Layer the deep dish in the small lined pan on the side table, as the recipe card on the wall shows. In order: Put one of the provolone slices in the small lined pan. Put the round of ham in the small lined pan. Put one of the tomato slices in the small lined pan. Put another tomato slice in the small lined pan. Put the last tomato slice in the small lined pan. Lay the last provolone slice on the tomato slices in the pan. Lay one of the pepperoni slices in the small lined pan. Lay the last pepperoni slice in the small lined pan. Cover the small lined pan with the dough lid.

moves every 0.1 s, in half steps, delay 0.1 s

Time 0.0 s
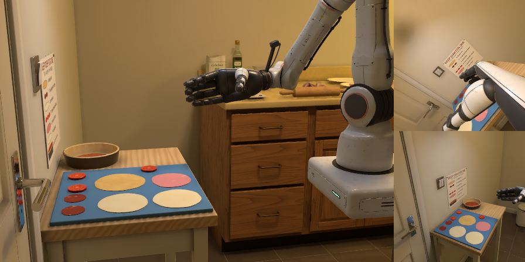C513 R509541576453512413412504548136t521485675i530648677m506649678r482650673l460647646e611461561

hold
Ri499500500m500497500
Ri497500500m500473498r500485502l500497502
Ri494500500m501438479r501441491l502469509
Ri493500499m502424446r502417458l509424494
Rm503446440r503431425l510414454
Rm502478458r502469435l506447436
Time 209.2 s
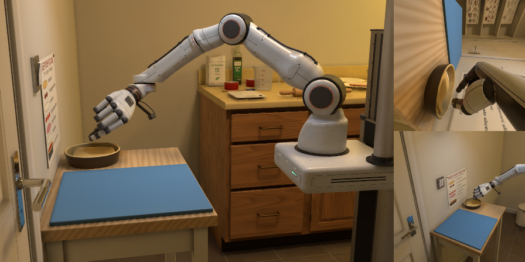C513 R411585619422557473526490404012t521543677i522590678m509562606r486557594l470555584e532496629

R573440518507500502500t500483500i499517500
R589444523508500503500t501483500i500518500
R594454523507498502500t500486500i500514500
R594460523508498500500
R587462522
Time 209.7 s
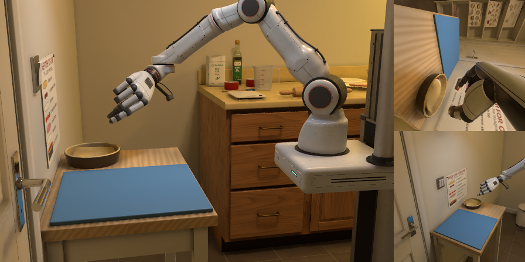C513 R431570625421557477526497404049t521518677i521615679m509562606r486557594l470555584e551479626

R566470517504498499500
R541482511
R518492505
hold
R501500499500500500500
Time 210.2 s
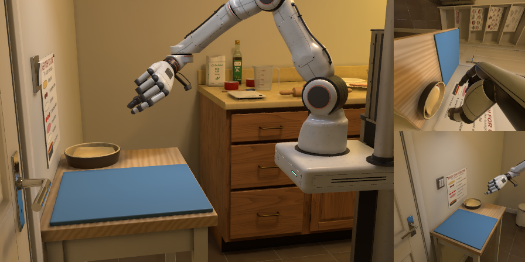C513 R444565628421557478527500404052t521517677i521617679m509562606r486557594l470555584e558474624

R501498499
hold
hold
hold
R483512491t500509500i500495500
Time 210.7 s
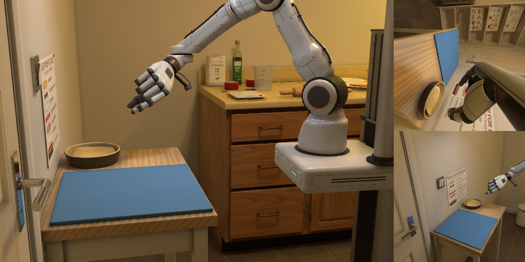C513 R444565628421557478527500404052t521517677i521617679m509562606r486557594l470555584e558474624

R464526482501500499500t500515500i500490500
R447540476t500514500i500488500
R438544473500500497500t500511500i500487500
R434548472500500497500t500510500i500486500
R433546470501502499500t500505500i500491500
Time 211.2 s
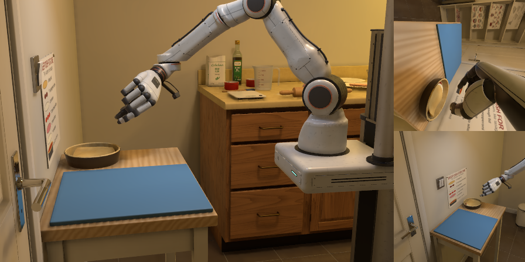C513 R429576622423559478527499404025t521535677i521599679m509562606r486557594l470555584e546482626

R436548470501502499500t501504499i501493499m500500499r500500499l500500499
R440550475501500499500i500496499m499500500r499500500l500501500
R448556481501500499500i500496499r500501500
R459558484t500506499i500492499m500500498r500501498l500500499
R475550491t500511498i501488497m500500495r500500496l501500496
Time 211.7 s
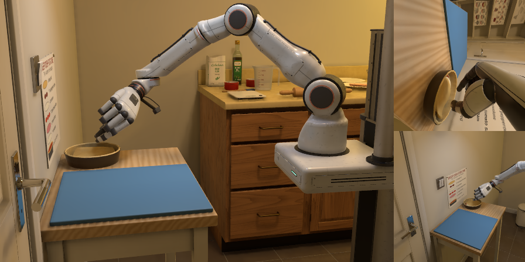C513 R414591616425562478527499404015t522540676i522590678m509562605r486558593l470556584e532495626

R487540495t499499501i499501501m500500501r500500501l500500501
R497528500t500497501i499503501r500500502l500500502
R503518500i499507502m500500503
R503508500
hold
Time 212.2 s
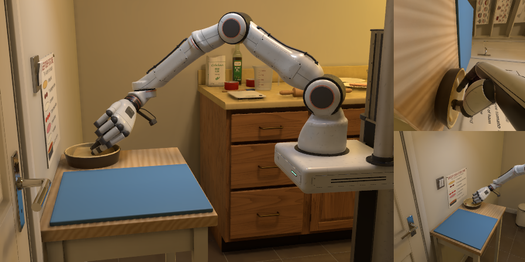C513 R412598616424561479527500404013t521541676i522590678m509562605r486557594l469556585e529499627

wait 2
R501500499i499501500
hold
R502502496i499502499
R503500494
R503500492
R502498490t500501500
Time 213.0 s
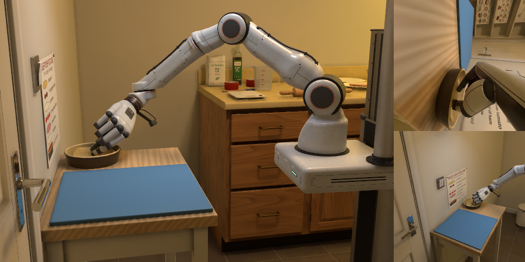C513 R412599615424561479527500404014t521541676i522591677m509562605r486557594l469556585e529499626

R502498490t501507499i501495500m500500498r500500498l501500498
R503498492t501512497i502490498m500499495r500500496l501501496
R503498494t501514497i502487497r500500496
Rt501508498i501492498m500500495r500500496l501501496
Rt500501500i499499500m500500495r500500496l501501497
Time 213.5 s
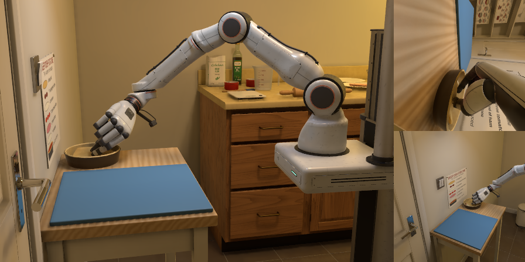C513 R412599613424561479527500404000t522553674i523581675m509561601r486557590l470557581e529499626

Rt500497501i499503501m500500496r500501496l501501497
Rt500496502i499504502m500500496r500501496l500501497
Rt500496502m500501497l500501497
Ri499503501m500501499r499501499l500499500
Rt500499501i500501501m500500502r499500502l500499502
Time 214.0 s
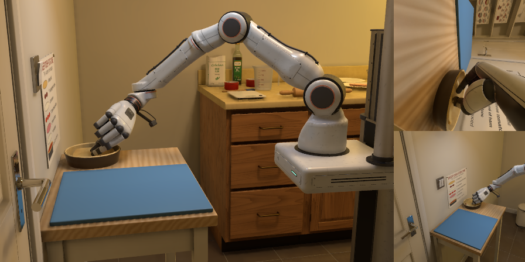C513 R412599613424561479527500404002t521549676i522584677m509562594r486558584l470558576e529499626

Rm500500504r500500503l501499503
R501500499t500499500m500500505r500500504l501499503
R502500496t500499500r500500503l501499503
R503500492m499500503r500500503l500499503
R502500490m499500503
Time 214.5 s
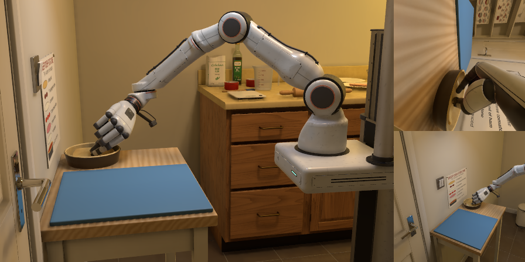C513 R412599612424561479527500404003t521549676i523584678m509562600r486558589l470556581e529498625

R502500490r500500502
R503498489l501500501
R504498490m500500501
R503498492
R503500494
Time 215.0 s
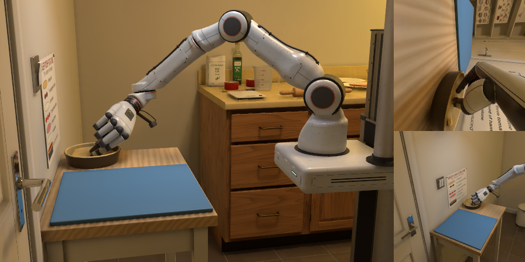C513 R412599610424561479527500404003t521548676i523584678m509562603r486558591l470556582e529498624

Rr500499501
R501498499
hold
hold
Rm500500501l500500501
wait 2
R501476499t501499500i500503500
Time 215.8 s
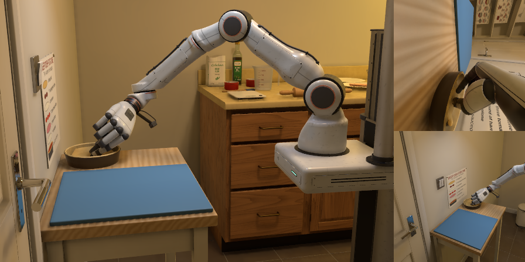C513 R412599610424561479527500404003t521548676i523584678m509562604r486557592l470556583e529497624

R503450500t501487501i499514501m500500501r500500501
R511420503t500474501i498526501l500500501
R525408506500500503500t500471500i499528500m500500501r500500501
R548412512m500500501
R570428518498500504500
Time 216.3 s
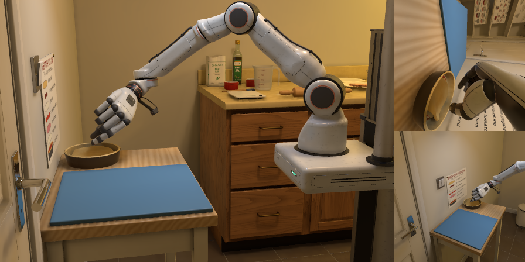C513 R416582611423560479526500404044t521521677i521612679m509562605r486557593l469556584e539486622

R586444523
R593454525499498501500
R591460523499498501500
R584464522
R566472517
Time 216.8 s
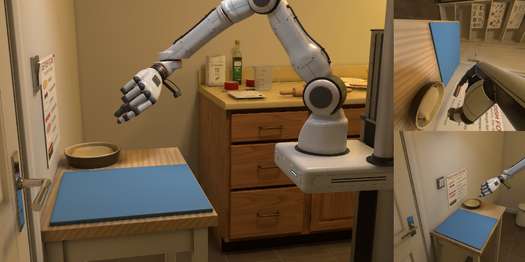C513 R438568617421557479526500403052t521516676i522616678m509562605r486557593l469556584e557473620

R541482511500498500500
R518492505
hold
hold
hold
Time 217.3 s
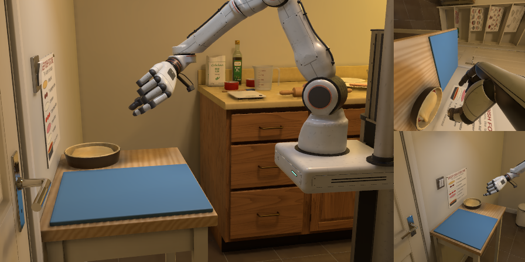C513 R446565619421557478527500404052t521516676i522616678m509562605r486557593l469556584e561471619

hold
hold
hold
hold
hold
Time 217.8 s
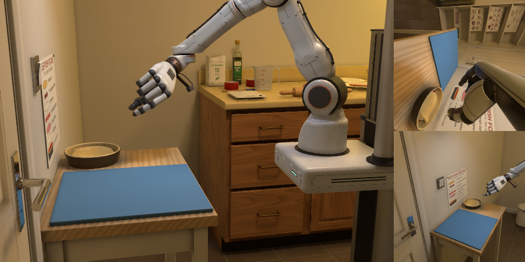C513 R446565619421557478527500404052t521516676i522616678m509562605r486557593l469556584e561471619

hold
hold
hold
hold
hold
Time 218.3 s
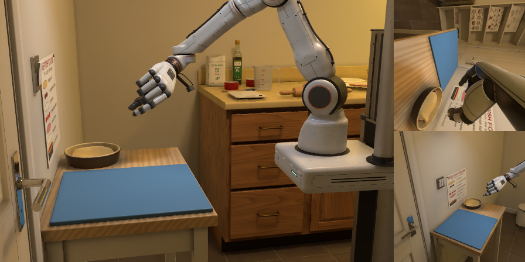C513 R446565619421557478527500404052t521516676i522616678m509562605r486557593l469556584e561471619

done
